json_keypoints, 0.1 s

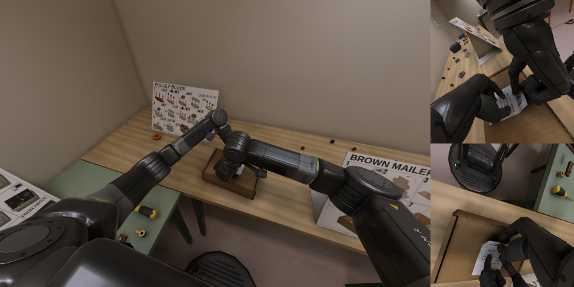R 428 70 98, 67 -10 -73, -63 44 -64, 0, tips 14 43 123, 23 51 125, 7 57 128, -10 43 56, -22 42 51. L 472 70 93, -17 0 -99, 10 99 -1, 9, tips 17 -30 124, 15 -64 125, 6 -43 74, -10 -40 66, -21 -39 59. Base. Head 18 44. Camera 71 27 612, 68 22 -70, 31 -95 0
{"right": {"points": [347.4, 81.8, 186.2, 434.5, 65.2, 104.7, 421.9, 74.0, 91.9], "thumb": [13.9, 43.5, 122.5], "index": [23.2, 51.1, 125.2], "middle": [6.9, 57.5, 127.8], "ring": [-9.9, 42.9, 55.6], "little": [-21.9, 41.8, 50.9]}, "left": {"points": [491.9, 69.8, 211.3, 473.0, 84.4, 92.8, 470.2, 55.9, 93.2], "thumb": [17.0, -30.0, 124.1], "index": [15.3, -63.8, 125.4], "middle": [6.3, -43.4, 74.1], "ring": [-9.9, -40.3, 65.9], "little": [-21.3, -39.4, 59.4]}, "base": [0.0, 0.0, 0.000], "head": [0.317, 0.775]}

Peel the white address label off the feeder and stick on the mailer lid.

{"right": {"points": [346.0, 82.4, 188.6, 433.3, 65.9, 107.3, 420.7, 74.7, 94.5], "thumb": [18.5, 57.6, 116.5], "index": [20.8, 41.3, 120.9], "middle": [6.0, 49.8, 124.4], "ring": [-10.0, 43.1, 55.2], "little": [-21.4, 41.5, 51.5]}, "left": {"points": [490.7, 70.4, 202.0, 470.6, 81.0, 83.6, 468.5, 60.0, 84.0], "thumb": [16.0, -37.0, 122.1], "index": [16.3, -56.8, 123.4], "middle": [6.3, -43.4, 71.1], "ring": [-9.9, -40.3, 64.0], "little": [-21.3, -39.4, 57.4]}, "base": [-0.1, 0.0, 0.000]}
